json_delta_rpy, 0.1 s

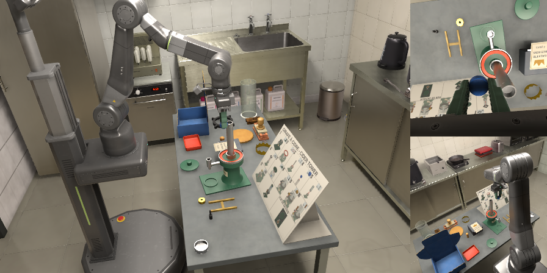R 504 -207 322, 0 -1 -100, 2 100 -1, 28. Base. Camera 345 -1319 952, 7 85 -52, 99 -13 -8

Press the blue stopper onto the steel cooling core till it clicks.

{"arm": {"position": {"x": 8.1, "y": 13.5, "z": 2.1}, "grip": 0.00}}
